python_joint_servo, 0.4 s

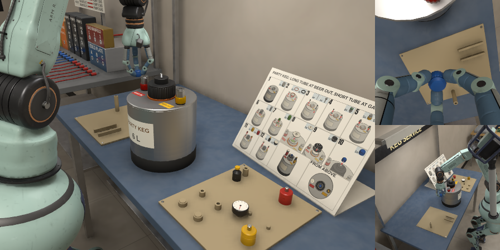R joints -33 11 102 -6 58 -94, 375 241 233, 0 0 -100, -64 76 0, 20, tips 0 -18 146, 15 9 148, -17 8 147. Torso joints 222. Base. Camera -136 -755 556, 53 73 -43, 81 -59 1
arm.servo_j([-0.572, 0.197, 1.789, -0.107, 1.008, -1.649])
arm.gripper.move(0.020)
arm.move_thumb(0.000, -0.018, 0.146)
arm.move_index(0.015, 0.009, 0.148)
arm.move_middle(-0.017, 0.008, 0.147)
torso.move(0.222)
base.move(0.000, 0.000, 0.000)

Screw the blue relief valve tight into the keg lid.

arm.servo_j([-0.416, 0.016, 1.854, -0.078, 1.109, -2.283])
arm.gripper.move(0.006)
arm.move_thumb(0.000, -0.013, 0.144)
arm.move_index(0.006, 0.005, 0.144)
arm.move_middle(-0.006, 0.003, 0.143)
